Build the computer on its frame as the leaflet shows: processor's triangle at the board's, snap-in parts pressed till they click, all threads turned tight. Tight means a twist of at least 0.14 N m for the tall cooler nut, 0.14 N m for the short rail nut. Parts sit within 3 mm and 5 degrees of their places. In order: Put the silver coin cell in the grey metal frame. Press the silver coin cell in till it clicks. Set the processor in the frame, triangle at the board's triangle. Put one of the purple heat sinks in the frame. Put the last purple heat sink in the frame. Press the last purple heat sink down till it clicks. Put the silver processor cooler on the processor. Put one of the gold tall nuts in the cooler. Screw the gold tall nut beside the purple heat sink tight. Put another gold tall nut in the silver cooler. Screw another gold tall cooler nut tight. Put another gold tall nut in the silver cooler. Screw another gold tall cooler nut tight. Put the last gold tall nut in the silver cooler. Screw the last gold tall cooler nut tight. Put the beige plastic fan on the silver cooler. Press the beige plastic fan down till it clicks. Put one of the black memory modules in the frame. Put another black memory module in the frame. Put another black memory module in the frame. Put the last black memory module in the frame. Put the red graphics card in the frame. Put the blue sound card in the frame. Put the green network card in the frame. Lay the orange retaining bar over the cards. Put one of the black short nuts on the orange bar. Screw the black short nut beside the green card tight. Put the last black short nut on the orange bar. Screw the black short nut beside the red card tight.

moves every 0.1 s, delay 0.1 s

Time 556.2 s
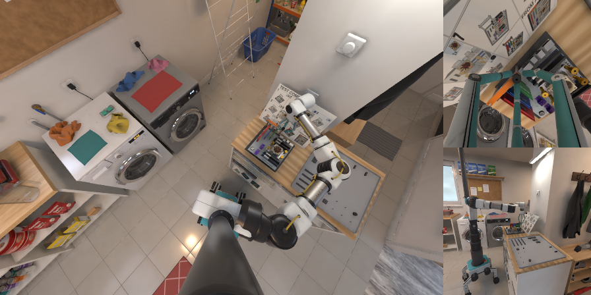C568 R612735379500600500460500408025t500482700i517510699m484509700e625665288

R499499499t500501500i496498500m505497500
Rt500501499i496498500m501500499
Ri496498500
Rt500505499i497498499m506497498
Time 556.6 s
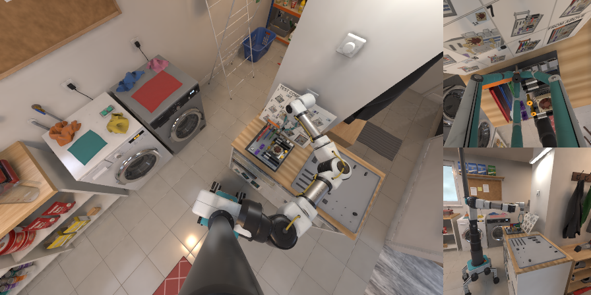C568 R612735379500600500499500400019t500483700i512507700m486508700e625664288

R498499499500504500500t500510497i492495496m513493496
R498499499500523500500t500513495i487493494m517491494
R498499499500545500500t500513496e499501501
R499498499500561500500m515490494
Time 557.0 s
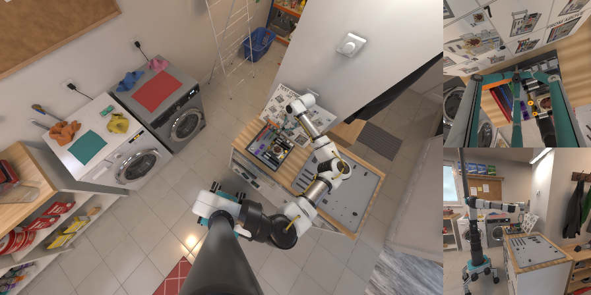C568 R612735379500600500491500400016t500485699i511506699m487508700e625665288

R499498499500567500500i486495495
R499498499500568500500i485495495m515488494
R499498499500569500500t500513496i483494494m517487493e499504500
R499498499500569500500t500514495i481492493m519485492
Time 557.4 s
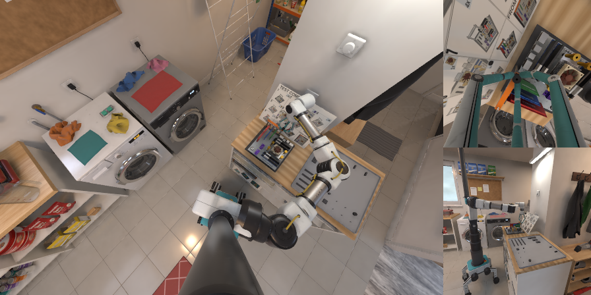C568 R612736379500600500425500434015t500486699i512506699m487508700e625666288

R499498499500569500500t500515495i480491492m521485491
R499498499500569500500m520485491
R499498499500569500500
R499498500500569500500e498504501
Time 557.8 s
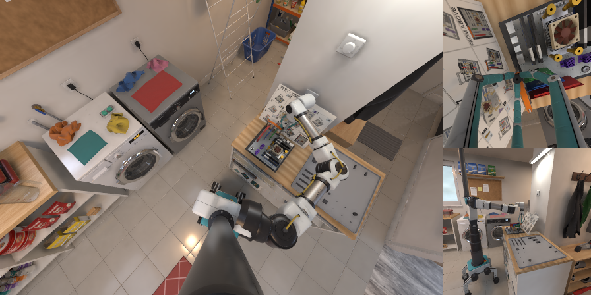C568 R612736379500600500401500512015t500487699i511506699m487509700e624668288

R499498500500569500500
R500498500500569500500t500514495i480492492m519484491
R500498499500569500500
R500498499500569500500e498506501
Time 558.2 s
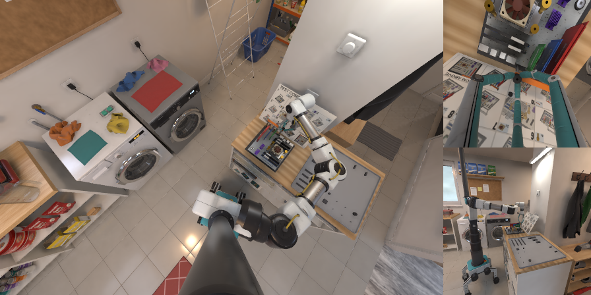C568 R612736379500600500442500581015t500487699i512506699m487509700e624670288

R500498499500569499500i479493491m519483491
R501498499500569499500
R501498499500569500500e498506500
R501498499500569500500
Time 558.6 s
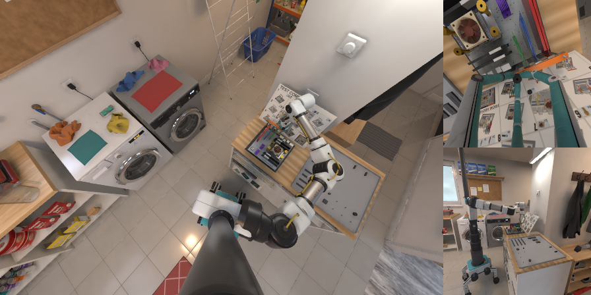C568 R612736379500600500521500598015t500487699i512507699m488508700e623672288

R501498498500569500500
R501498498500569500500i478494492
R501498498500569500500e497508501
R501498498500569500500
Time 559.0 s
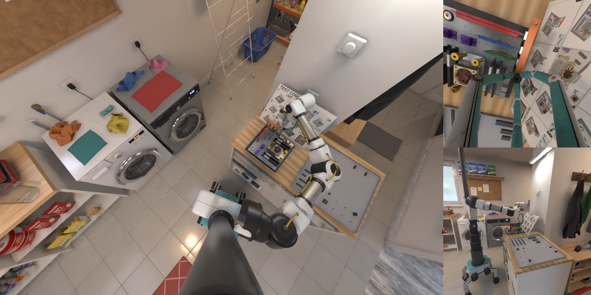C568 R612736379500600500587500550015t500486699i512507699m488508700e623675288

R500498497500569499500t500511496i483495494m514488494
R500498497500569500500t500504499i494499498m505496498e496508502
R500498497500562500500t500501500i501501500m500501500
R499498497500523500500t500499500i501501500m499501500
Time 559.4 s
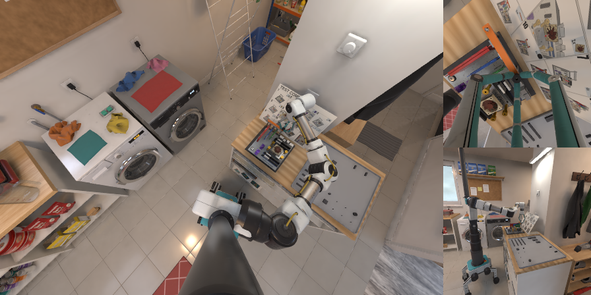C568 R612735379500600500595500469016t500485699i512506699m487507700e621678288

R499499498499479499500i501502500m498501500
R499499499500446499500t500500499i501502500m497502500
R498499499500434500500t500497499i504503500m495503500e504489500
R498499499500432500500t500495499i505503500m495502500
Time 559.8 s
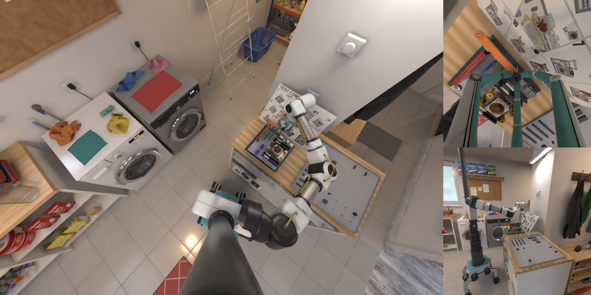C568 R612736379500600500596500471022t500482700i514508699m485509700e621678288

R498498500500431500500m497501500
R498498500500431500500t500498500
R499499499500431500500t500500501
R499498499500432500500e503490500
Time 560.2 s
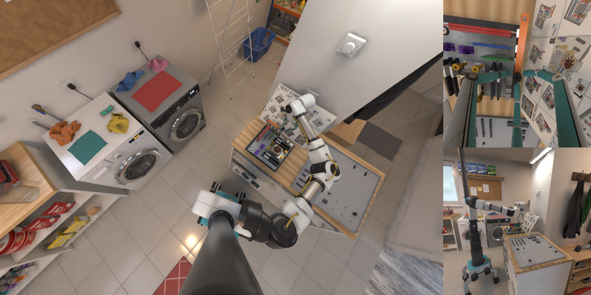C568 R612736379500600500586500552032t500477699i519511699m481511700e622675288

R498499499500431499500
R498498499500431499500
R498498499500431500500
R499498500500431500500
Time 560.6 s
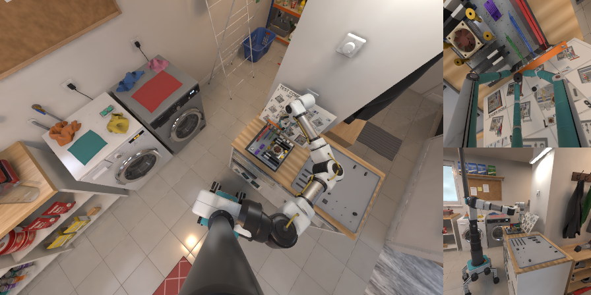C568 R612736379500600500519500598032t500477700i519511699m481511700e623672288

R499499500500431500500e501493502
R499499500500431499500
R498498499500432499500
R498498499500432500500
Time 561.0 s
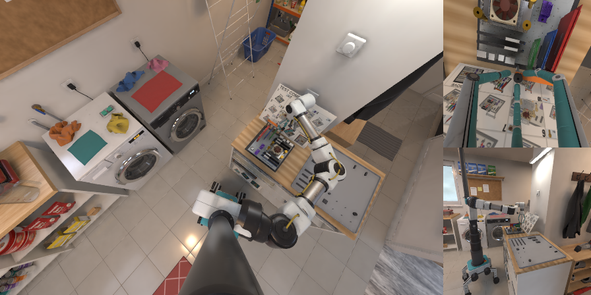C568 R612736380500600500440500580032t500477700i519511699m481511700e624669288

R498499499500431500500e501493501
R499499499500431500500
R499499499500431499500
R499498499500431499500
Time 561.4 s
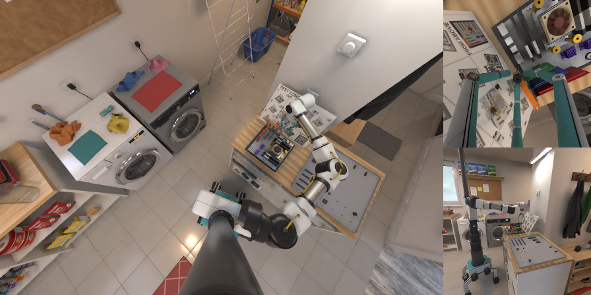C568 R612736379500600500400500510032t500477700i519511699m481511700e624667288

R498498499500431499500
R498498499500432500500e501494501
R498499499500432500500t500504500i498499501m503498500
R499499499500431500500t500506500i496498501m505497500
